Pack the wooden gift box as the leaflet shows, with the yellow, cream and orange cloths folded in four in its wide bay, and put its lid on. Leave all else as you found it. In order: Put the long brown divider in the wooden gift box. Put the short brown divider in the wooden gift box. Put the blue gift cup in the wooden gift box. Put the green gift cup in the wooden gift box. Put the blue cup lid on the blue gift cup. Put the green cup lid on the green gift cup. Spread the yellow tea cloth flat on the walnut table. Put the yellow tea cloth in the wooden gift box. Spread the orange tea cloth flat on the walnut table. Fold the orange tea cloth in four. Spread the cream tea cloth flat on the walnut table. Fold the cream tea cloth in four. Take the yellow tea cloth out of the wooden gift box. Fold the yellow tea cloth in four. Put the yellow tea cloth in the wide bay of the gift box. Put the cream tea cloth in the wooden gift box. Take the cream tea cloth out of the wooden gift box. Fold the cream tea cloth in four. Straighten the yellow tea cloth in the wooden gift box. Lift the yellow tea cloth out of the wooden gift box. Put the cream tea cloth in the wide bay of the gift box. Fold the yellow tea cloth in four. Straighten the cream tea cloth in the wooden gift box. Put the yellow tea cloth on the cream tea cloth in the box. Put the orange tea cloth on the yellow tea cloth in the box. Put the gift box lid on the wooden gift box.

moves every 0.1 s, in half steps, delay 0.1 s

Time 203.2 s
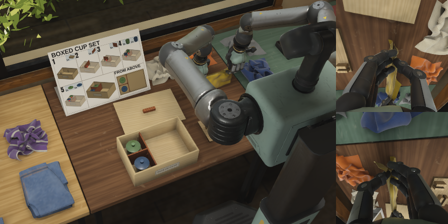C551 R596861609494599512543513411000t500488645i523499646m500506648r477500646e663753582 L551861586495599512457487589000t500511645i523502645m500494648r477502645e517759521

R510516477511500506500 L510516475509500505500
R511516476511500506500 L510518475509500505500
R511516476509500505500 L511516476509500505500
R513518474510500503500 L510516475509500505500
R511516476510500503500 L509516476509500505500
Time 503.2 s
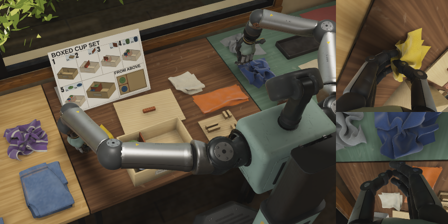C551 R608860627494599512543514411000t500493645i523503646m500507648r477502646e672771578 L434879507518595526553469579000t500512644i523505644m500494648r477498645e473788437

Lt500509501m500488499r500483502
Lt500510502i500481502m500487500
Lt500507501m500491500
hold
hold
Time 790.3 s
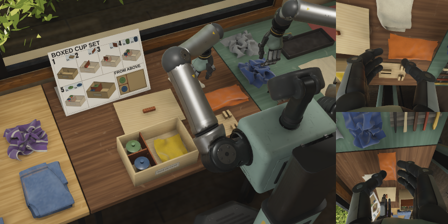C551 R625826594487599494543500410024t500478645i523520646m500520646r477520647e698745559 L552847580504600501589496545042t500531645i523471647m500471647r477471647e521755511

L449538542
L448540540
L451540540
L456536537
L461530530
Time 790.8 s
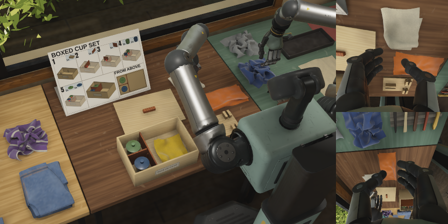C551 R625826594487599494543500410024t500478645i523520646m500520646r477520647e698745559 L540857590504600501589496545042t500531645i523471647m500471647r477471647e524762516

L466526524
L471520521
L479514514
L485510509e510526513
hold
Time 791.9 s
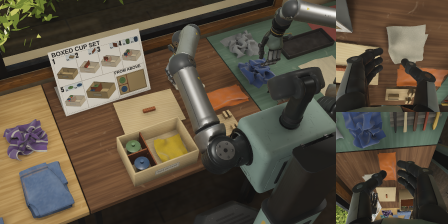C551 R625826594487599494543500410024t500478645i523520646m500520646r477520647e698745559 L532865597504600502589496545042t500531645i523471647m500471647r477471647e528772522

L500516503e519526515
L502522504499500502500e516538515
L503528505498500503500
L502534507
L502534504499498504500
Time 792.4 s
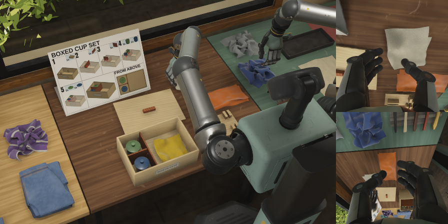C551 R625826594487599494543500410024t500478645i523520646m500520646r477520647e698745559 L533871599501600500589499545042t500531645i523471647m500471647r477471647e531777524

L500534503
L502532501
L501528498
L500522497e511532506
L498518496
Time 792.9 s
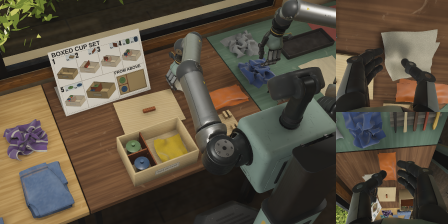C551 R625826594487599494543500410024t500478645i523520646m500520646r477520647e698745559 L533880601500600500589500546042t500531645i523471647m500471647r477471647e536786527

L499514494
L499508494
L501504496
hold
hold
Lt500498500i500503499m500503499r500503499
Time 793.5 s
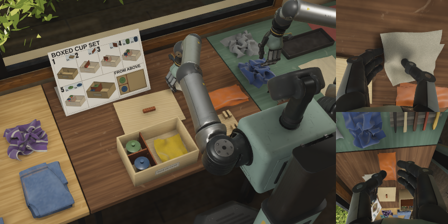C551 R625826594487599494543500410024t500478645i523520646m500520646r477520647e698745559 L533882601500600500589500546042t500530645i523472647m500471647r477471647e536788527

Lt500495500i500506499m500506499r500506499
Li500506500m500505500
Lt500495500m500504500r500505500
Lt500495500i500504500m500504500r500504500
Lt500495500i500505500m500505500r500504500
Lt500495500i500505500r500504500
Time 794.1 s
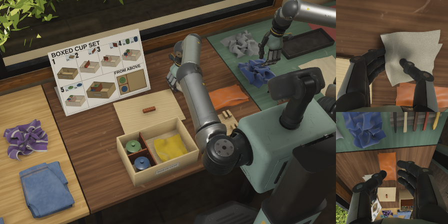C551 R625826594487599494543500410024t500478645i523520646m500520646r477520647e698745559 L533882601500600500589500546030t500526645i523478647m500477646r477478646e536788527

Lt500495500i500505500m500505500r500504500
Lt500495500i500505500m500505500r500504500
Lt500495500i500505500m500505500r500504500
Lt500495500i500505500m500505500r500504500
Lt500495500i500506500m500505500r500504500
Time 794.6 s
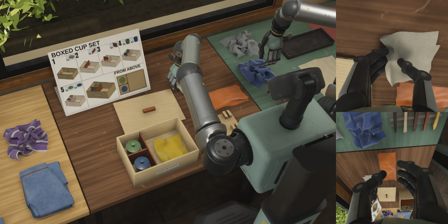C551 R625826594487599494543500410024t500478645i523520646m500520646r477520647e698745559 L533882601500600500589500546019t500520645i523485647m500483647r477483646e536788527

Lt500495500i500506500m500505500r500504500
Lt500495500i500506500m500505500r500504500
Lt500495500i500506499m500506500r500505500
Lt500494499i500507499m500506499r500505500
Lt500499499i500507499m500507499r500505500
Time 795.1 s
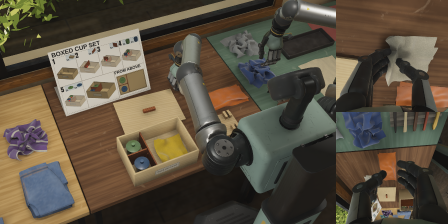C551 R625826594487599494543500410024t500478645i523520646m500520646r477520647e698745559 L533882601500600500589500546010t500517646i523491647m500488648r477489647e536788527

Li500506499m500507499r500505500
Li500506499m500507499r500505500
Li500506499m500507499r500505500
Lt500499500m500507499r500505500
Li500502500m500505499r500503500
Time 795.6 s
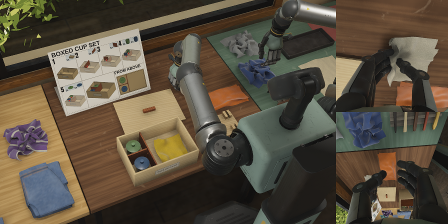C551 R625826594487599494543500410024t500478645i523520646m500520646r477520647e698745559 L533882601500600500589500546007t500518645i523497647m500493648r477495647e536788527

Lt500495499i500503499m500504498r500502499
L501504496t500491497i500505498m500506497r500503498
Lt500489496i500506497m500507497r500504498
Lt500489496
hold
hold
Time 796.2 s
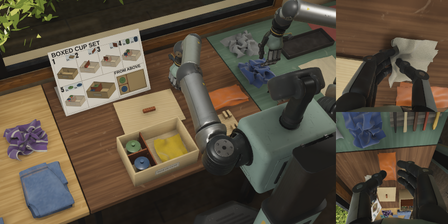C551 R625826594487599494543500410024t500478645i523520646m500520646r477520647e698745559 L533882601500600500589500546005t500516645i523498647m500493648r477500645e536788527

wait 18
L501498496
L501494496
L502488494
L502482494
L502476494
L501472496m500507497
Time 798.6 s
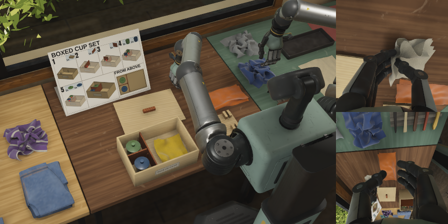C551 R625826594487599494543500410024t500478645i523520646m500520646r477520647e698745559 L534880601500600500589500546001t500513644i523501645m500494648r477500645e535786527

L501470496
L504472495
L504474495
L501476496
L499480494
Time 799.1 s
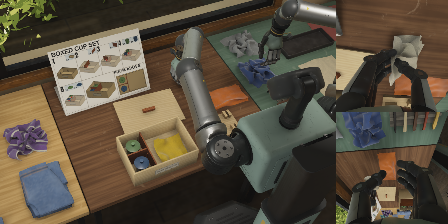C551 R625826594487599494543500410024t500478645i523520646m500520646r477520647e698745559 L534872601500600500589500546001t500513644i523502645m500494648r477500645e535781526

L501484496
L501488496
L501492496
hold
hold
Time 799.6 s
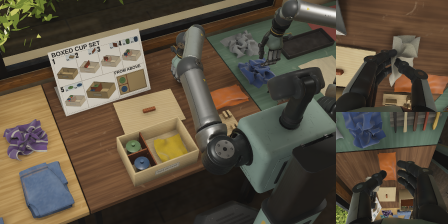C551 R625826594487599494543500410024t500478645i523520646m500520646r477520647e698745559 L535869601500600500589500546001t500513644i523502645m500494648r477500645e535779526

L498498496
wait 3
L499498494
hold
L499498494
hold
hold
L501490493
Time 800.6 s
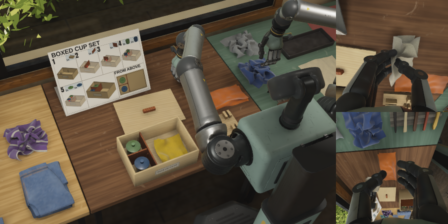C551 R625826594487599494543500410024t500478645i523520646m500520646r477520647e698745559 L535869600500600500589500546001t500513644i523502645m500494648r477500645e535779526

L503478490
L504468488
L507460485
L508450483
L510442480
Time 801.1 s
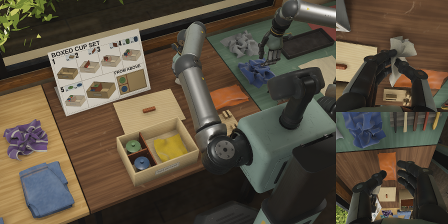C551 R625826594487599494543500410024t500478645i523520646m500520646r477520647e698745559 L536861598499600500589501546001t500513644i523502645m500494648r477500645e532772523

L510440475
L511444470500502497500
L511450463e477458471
L513454457501500496500e471458469
L516458451501500496500e464460462
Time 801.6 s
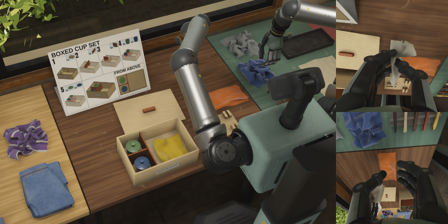C551 R625826594487599494543500410024t500478645i523520646m500520646r477520647e698745559 L539847591500600501589499545001t500513644i523502645m500494648r477500645e526759516

L515462448502500494500e465460460
L515464446502502494500e464466459
L516464444502502494500e463474460
L516468444502500494500
L515472443502500494500
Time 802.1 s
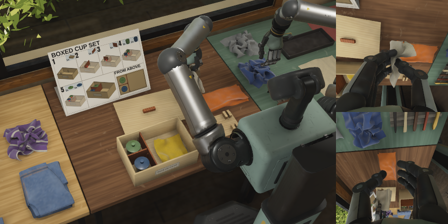C551 R625826594487599494543500410024t500478645i523520646m500520646r477520647e698745559 L544837577505600503590494544001t500513644i523502645m500494648r477500645e514750503

L511478440
L510480439501500496500
L510486436499500494500
L506490434501500496500
L505494435501500496500
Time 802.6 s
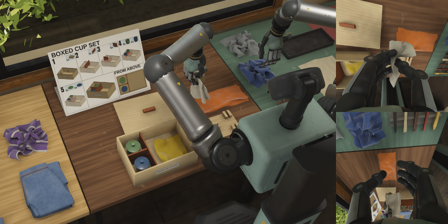C551 R625826594487599494543500410024t500478645i523520646m500520646r477520647e698745559 L547832561509599505589490544001t500513644i523502645m500494647r477500645e503748491

L505498432
L505498432500502497500
L506496434501502496500e472502455
L505498432501500496500
L505498432
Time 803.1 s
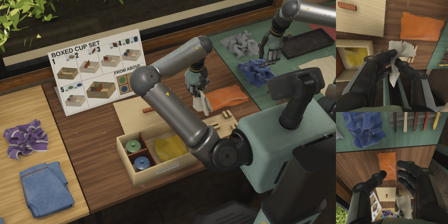C551 R624826594487599494543500410024t500478645i523520646m500520646r477520647e698745559 L548831543512599506589486543001t500513644i523502645m500494647r477500645e494750478

L506496434500500497500
L505498435501500496500
L504498440
L505498445500500497500
L505498455
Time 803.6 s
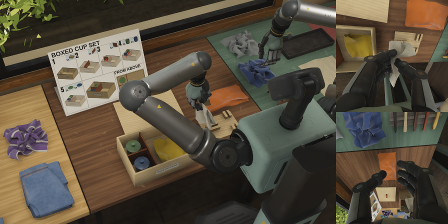C551 R624826594487599494543500410024t500478645i523520646m500520646r477520647e698745559 L549831526514599508589484543001t500513644i523502645m500494647r477500645e487753465

L504498465e491500475
L503498474
L502498481500500497500
L501498488
hold
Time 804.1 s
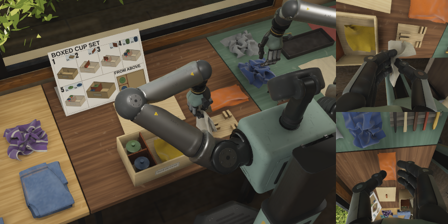C551 R624826594487599494543500410024t500478645i523520646m500520646r477520647e698745559 L550830519516598508588482544001t500513644i523502645m500494647r477500645e485753460

hold
hold
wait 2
L503498500
hold
hold
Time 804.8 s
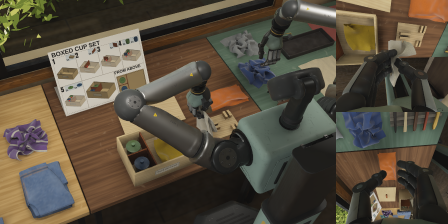C551 R624826594487599494543500410024t500478645i523520646m500520646r477520647e698745559 L550830519516598508588482544001t500513644i523502645m500494647r477500645e485753460

hold
hold
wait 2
L500506500
L499512502
L499518502502500497500
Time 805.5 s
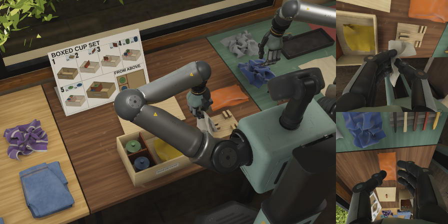C551 R624826594487599494543500410024t500478645i523520646m500520646r477520647e698745559 L550832519516598507588482544001t500513644i523502645m500494647r477500645e485754461

L498524503
L496530502502500497500
L495534503504500495500
L493536502505500494500
L492536501504500495500
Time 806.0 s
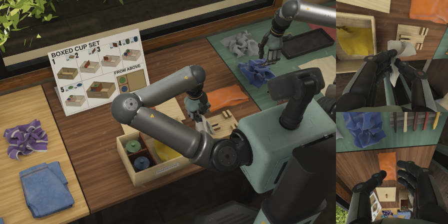C551 R624826594487599494543500410024t500478645i523520646m500520646r477520647e698745559 L549841521521597510587477543001t500513644i523502645m500494647r477500645e482761461

L485534496504500495500
L482532491502500494500e484528475
L477530487502500494500e485528468
L473526486504500495500
L474526485504500495500
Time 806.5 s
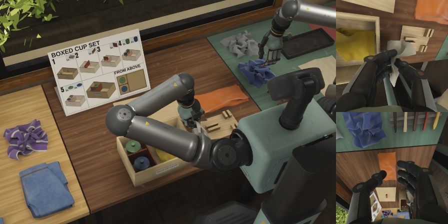C551 R624826594487599494543500410024t500478645i523520646m500520646r477520647e698745559 L544849519525596512586472542001t500513644i523502645m500494647r477500645e478767455

L474526485502500497500
L474526485502500497500
L471524485502498497500
L471522485
L470520484501500498500
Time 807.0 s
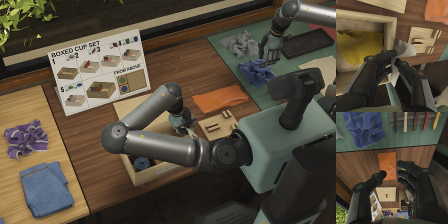C551 R624826594487599494543500410024t500478645i523520646m500520646r477520647e698745559 L536856515529595515585468542001t500513644i523502645m500494647r477500645e475776445

L470522484
L471524482501500498500
L472524483500500500500
L471524485499500502500
L473522486498500503500
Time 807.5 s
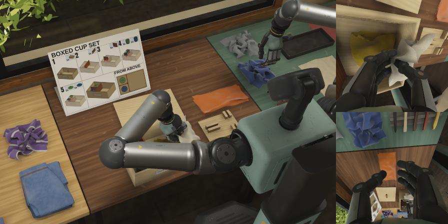C551 R624826594487599494543500410024t500478645i523520646m500520646r477520647e698745559 L527863511530594515585467541001t500512644i523502645m500494648r477500645e474784434

L476522486499500504500
L476522486498500506500
L476522486497500508500
L479518488495500509500e498496506
L479516488494500511500e500492516
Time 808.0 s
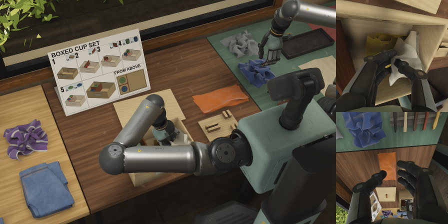C551 R624826594487599494543500410024t500478645i523520646m500520646r477520647e698745559 L520870507525596512586472542001t500512644i523502645m500494648r477500645e474786432

L479514488494500513500e501490518
L483512489494500513500
L485508490494500513500
L485508490494500513500
L488506493494500513500
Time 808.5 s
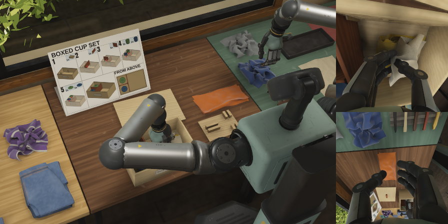C551 R624826594487599494543500410024t500478645i523520646m500520646r477520647e698745559 L514873505513599507589486543001t500512644i523502645m500494648r477500645e474784436

L491504493494500511500
L492502494497500508500
L494502495498500506500
L497502495496500505500
L498500496498500503500
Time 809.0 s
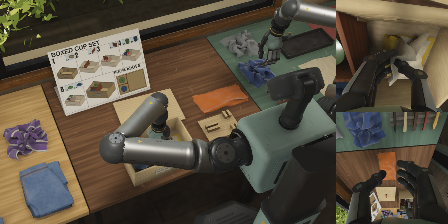C551 R624826594487599494543500410024t500478645i523520646m500520646r477520647e698745559 L512875503506600503590494544001t500512644i523502645m500494648r477500645e474783440

L500500497
hold
L501498498
hold
hold
hold
